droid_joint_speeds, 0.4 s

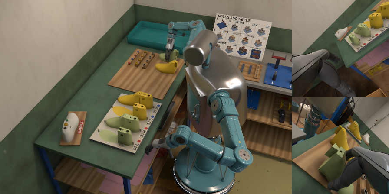R joints 92 124 -110 67 140 -85 -122, 92 -654 849, 0 0 -100, 61 79 0, 79, tips 15 -1 125, 21 94 125, 4 94 126. L joints 32 80 -3 121 89 -74 4, 450 349 997, 0 0 -100, -87 50 0, 96, tips 15 12 123, 21 -106 124, 4 -106 125. Torso joints 235. Base. Camera 706 1260 2246, -15 -72 -67, -97 23 -3

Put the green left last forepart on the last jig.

[0.04, -0.02, -0.06, -0.02, 0.00, 0.02, -0.02, 0.18, 0.000, 0.000, 0.000, 0.000, -0.005, -0.002, 0.000, -0.003, 0.000, 0.01, 0.00, -0.01, 0.00, 0.00, 0.00, 0.00, 0.00, 0.000, 0.000, 0.000, 0.000, 0.000, 0.000, 0.000, 0.000, 0.000, 0.000, 0.000, 0.000, 0.000]
